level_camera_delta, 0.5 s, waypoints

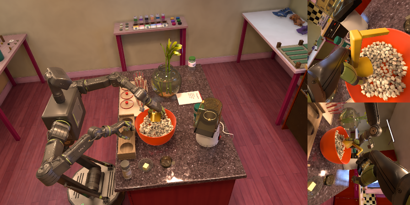R -216 1069 937, 71 70 -5, 32 -25 91, 42, tips 15 19 124, 24 75 125, 6 76 125, -10 40 66, -21 39 59. L -70 1176 1176, -10 99 13, -99 -11 5, 68, tips 16 -7 125, 21 -89 126, 4 -90 126, -13 -91 121, -28 -85 109. Base. Camera 2267, -5 66 75, 100 7 0

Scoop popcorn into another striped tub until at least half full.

R500500500500500500501t500499500i500500500r500500500l500500500 L501500501500500500485t500469496i500517500m500510499r501504500l500500500 B500500500
